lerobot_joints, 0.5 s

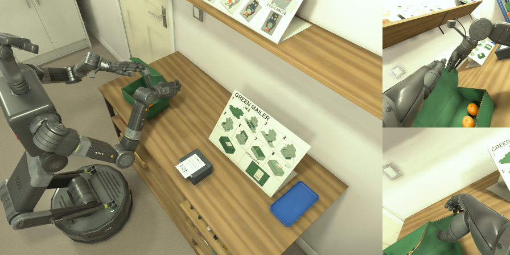R joints 42 14 -11 106 22 -72 76, 625 -130 1021, 47 74 -48, 84 -53 0, 62, tips 16 8 124, 21 85 125, 4 86 125, -12 86 122, -28 88 109. L joints 51 26 -40 124 34 -65 30, 485 -8 1019, 39 -41 -83, -66 50 -56, 28, tips 55 -104 75, 26 -143 97, 4 -151 104, -18 -143 100, -40 -121 87. Torso joints 252. Base. Camera 98 -1039 1932, 38 51 -78, 80 -60 0
{"right_j1.pos": 41.7, "right_j2.pos": 13.6, "right_j3.pos": -11.4, "right_j4.pos": 106.5, "right_j5.pos": 22.2, "right_j6.pos": -71.9, "right_j7.pos": 75.5, "right_grip.pos": 65, "right_thumb_x.pos": 15.9, "right_thumb_y.pos": 8.4, "right_thumb_z.pos": 124.1, "right_index_x.pos": 21.0, "right_index_y.pos": 85.1, "right_index_z.pos": 125.3, "right_middle_x.pos": 3.9, "right_middle_y.pos": 85.6, "right_middle_z.pos": 125.2, "right_ring_x.pos": -12.2, "right_ring_y.pos": 86.0, "right_ring_z.pos": 121.6, "right_little_x.pos": -27.8, "right_little_y.pos": 88.2, "right_little_z.pos": 109.2, "left_j1.pos": 50.6, "left_j2.pos": 25.9, "left_j3.pos": -40.3, "left_j4.pos": 124.4, "left_j5.pos": 34.1, "left_j6.pos": -65.4, "left_j7.pos": 29.7, "left_grip.pos": 30, "left_thumb_x.pos": 55.1, "left_thumb_y.pos": -103.9, "left_thumb_z.pos": 74.7, "left_index_x.pos": 26.3, "left_index_y.pos": -143.1, "left_index_z.pos": 97.3, "left_middle_x.pos": 3.8, "left_middle_y.pos": -151.5, "left_middle_z.pos": 104.2, "left_ring_x.pos": -17.7, "left_ring_y.pos": -143.1, "left_ring_z.pos": 100.1, "left_little_x.pos": -39.8, "left_little_y.pos": -121.2, "left_little_z.pos": 87.2, "t1.pos": 252.2, "forward.pos": 0.0, "left.pos": 0.0, "turn_left.pos": 0.0}

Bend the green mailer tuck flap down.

{"right_j1.pos": 42.2, "right_j2.pos": 13.8, "right_j3.pos": -11.3, "right_j4.pos": 105.4, "right_j5.pos": 23.6, "right_j6.pos": -71.3, "right_j7.pos": 74.5, "right_grip.pos": 65, "right_thumb_x.pos": 15.6, "right_thumb_y.pos": 8.2, "right_thumb_z.pos": 124.0, "right_index_x.pos": 21.0, "right_index_y.pos": 85.9, "right_index_z.pos": 125.3, "right_middle_x.pos": 3.9, "right_middle_y.pos": 86.4, "right_middle_z.pos": 125.2, "right_ring_x.pos": -12.2, "right_ring_y.pos": 86.7, "right_ring_z.pos": 121.5, "right_little_x.pos": -27.7, "right_little_y.pos": 88.3, "right_little_z.pos": 109.2, "left_j1.pos": 49.1, "left_j2.pos": 22.8, "left_j3.pos": -42.1, "left_j4.pos": 124.9, "left_j5.pos": 26.2, "left_j6.pos": -69.2, "left_j7.pos": 34.1, "left_grip.pos": 31, "left_thumb_x.pos": 55.2, "left_thumb_y.pos": -103.8, "left_thumb_z.pos": 74.7, "left_index_x.pos": 26.3, "left_index_y.pos": -143.2, "left_index_z.pos": 97.2, "left_middle_x.pos": 4.7, "left_middle_y.pos": -153.4, "left_middle_z.pos": 101.9, "left_ring_x.pos": -18.3, "left_ring_y.pos": -144.4, "left_ring_z.pos": 98.2, "left_little_x.pos": -40.4, "left_little_y.pos": -120.2, "left_little_z.pos": 87.8, "t1.pos": 252.2, "forward.pos": -0.1, "left.pos": 0.0, "turn_left.pos": 0.0}
